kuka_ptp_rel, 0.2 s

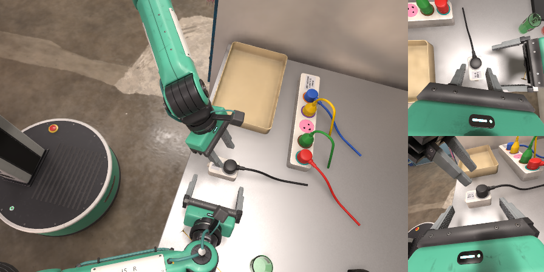R joints 74 20 -83 45 -36 62 -88, 784 -47 64, 2 90 -44, 100 -2 -1, 110. L joints 88 18 -94 76 -113 63 -133, 780 27 109, 50 -14 -86, -28 -96 0, 48. Torso joints 623. Camera 764 -237 779, -6 41 -91, 97 24 4

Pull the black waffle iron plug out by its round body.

R: PTP_REL {A1 -0.94, A2 -2.92, A3 0.15, A4 -2.64, A5 -0.34, A6 -0.70, A7 -0.81}
L: PTP_REL {A1 -0.99, A2 -0.89, A3 -0.28, A4 -1.97, A5 -0.13, A6 -1.30, A7 -1.22}
